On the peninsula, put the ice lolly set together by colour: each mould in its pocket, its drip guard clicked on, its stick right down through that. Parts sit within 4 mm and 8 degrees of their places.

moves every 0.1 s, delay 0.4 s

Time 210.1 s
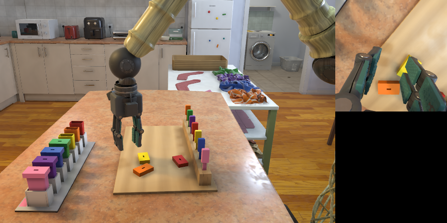C519 R471592448499600500591501542043e549444468

R503500500
hold
R500500500
R500501500
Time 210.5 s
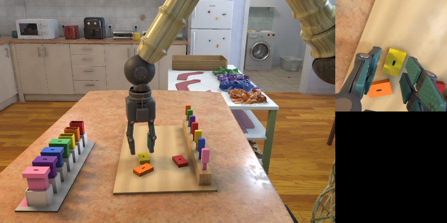C519 R480597450500600499598500522043e552443463

R501507499
R501514498500499499500
R501517498
R500515499
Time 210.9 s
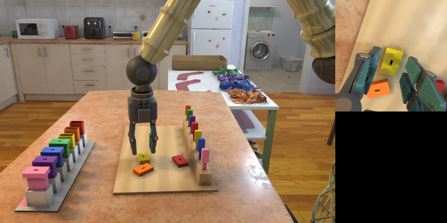C519 R481597450500600499598500521043e552442463

R500507500
R501501500
hold
R500500500501500500460
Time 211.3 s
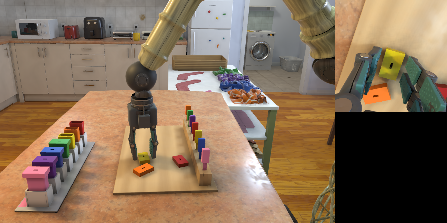C519 R481602449501600499598499521043e549446462

R500500500501500500460
R500500499500500500460
R501499499
R501499500
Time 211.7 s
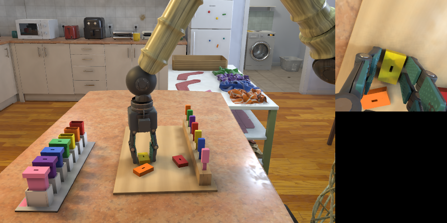C519 R481604449501600499598499522043e548447462

hold
hold
hold
hold
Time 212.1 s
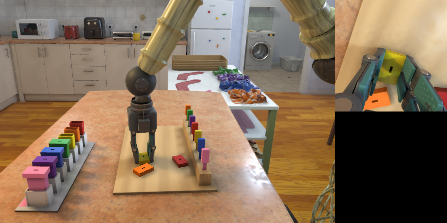C519 R481604449501600500598499521030e548447461

R496487500500498500500
R491475500500494500500
R482474500500489500500
R473481500500484500500
R468487500500482500500
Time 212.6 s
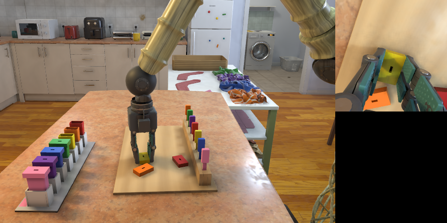C519 R481603450501600500598499522030e548447461

R468488501500481500500e488507522
R469486501499481501500e488508522
R470485500499481501500e489509519
R470486500500482501500e488511517
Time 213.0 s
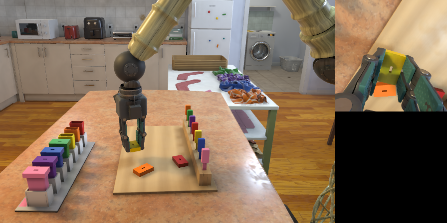C519 R471593449501600500591499540030e549445466

R468487500500482501500
R468486501500481500500
R469486501500481500500
R469486500500482501500
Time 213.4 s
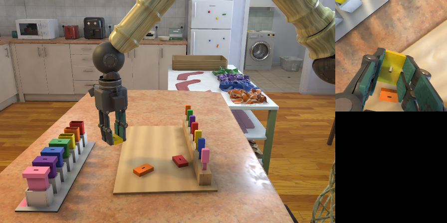C519 R457587450501600500576500565030e544449475

R470486499500482501500
R469486500500481501500
R469487500499481500500
R469487500499482500500
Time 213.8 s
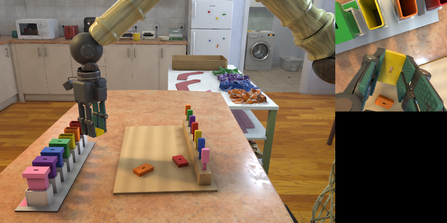C519 R443581450501600500554500584030e538455481

R469488500500482501500
R470493499500482501500
R473502499500483501500
R483514500500489501500
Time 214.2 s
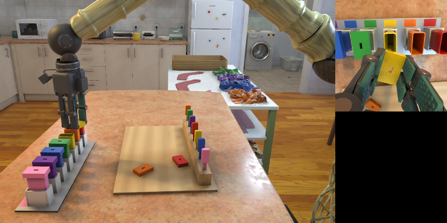C519 R429575450501600499528501596030e532463485

R493520500500495501500
R499513500
R501503499
hold
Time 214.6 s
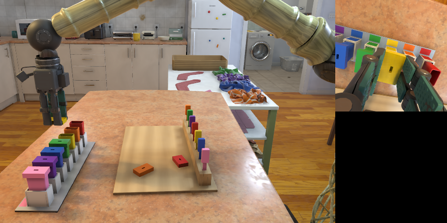C519 R416574450500600499502501600030e525474485

hold
R505501500497500498500
R509502501494500496500
R512503503492500495500
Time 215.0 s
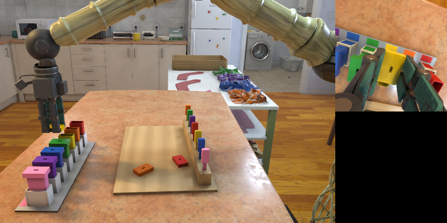C519 R415579451500600499500501600030e523478485

R514504502491500494500
R512503501492500495500
R509502501494500496500
R506503500
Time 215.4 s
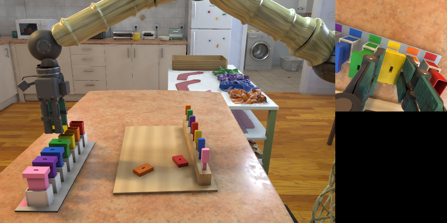C519 R417580451504600494500506600030e522478488

R503504499
R503503497500500500500
R504501496
R504499497
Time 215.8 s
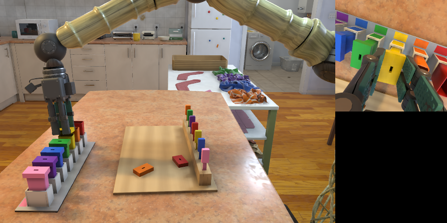C519 R422582452510598483501517599030e522480496

R503499498
R502501498503500502500e502496497
R502503499507500505500e504491490
R502502498508500506500
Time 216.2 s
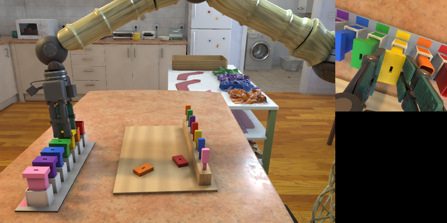C519 R423583451511598483501517599030e522480496

R502501498508500505500
R501501499508500504500
R500503500506500503500
R500506501503500502500
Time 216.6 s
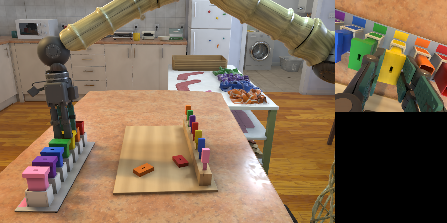C519 R423584450505599489500511599030e523477495

R501509501
R500510500
hold
hold
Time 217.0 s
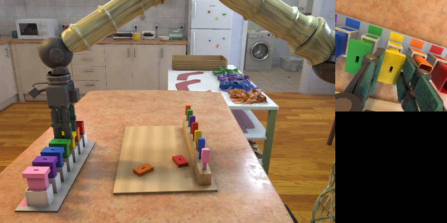C519 R423585450500600499500501600030e525474488

hold
R500506501
R500502501500500500510
R500502500500500500508
hold
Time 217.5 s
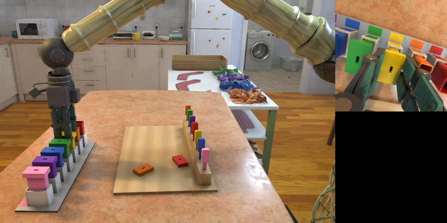C519 R423585450499600499500501600030e525474487

hold
R501495500
R501488500
R501483500
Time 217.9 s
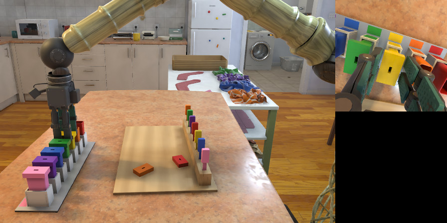C519 R423586450499600499500501600038e525473487

R501488499
R501496499500500499500
R501501499
hold
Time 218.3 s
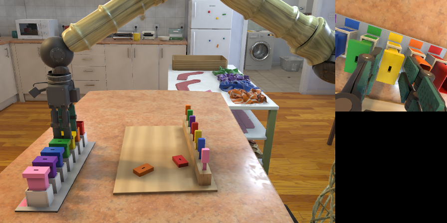C519 R423584450499600499500501600038e526472487

R501500500500500500475
hold
hold
hold
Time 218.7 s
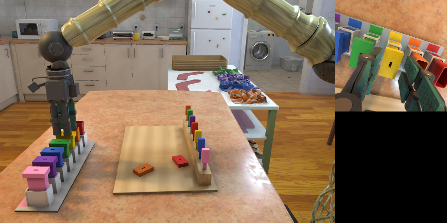C519 R423581450500600499500501600038e526472487

hold
R501506499
R501514499
R501520500
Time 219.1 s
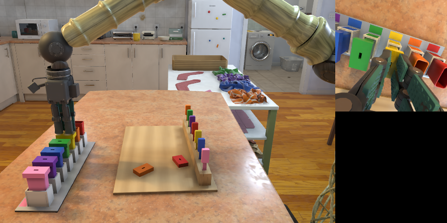C519 R423581450500600499500501600013e526472487

R501528500
R500530500
R500531500
hold
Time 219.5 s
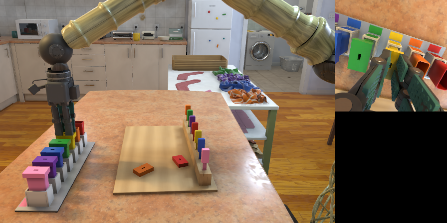C519 R423582450500600499500501600013e526472487

hold
R500514501
R501498500e503494507
R505484499500499500500e507487508
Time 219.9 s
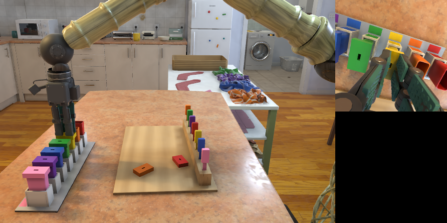C519 R423582450499600499500501600013e525473486

R512474496500496501530
R530480490499490500500
R545496487500485500500
R550509485500482500500
